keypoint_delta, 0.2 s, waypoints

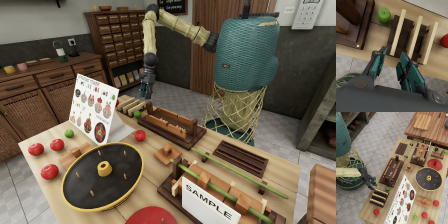R -175 454 924, -23 93 -27, -77 0 64, 36. Base. Camera 540, -3 54 84, 100 5 0

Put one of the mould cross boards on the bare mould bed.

R501546500499501500500501501 B500500500
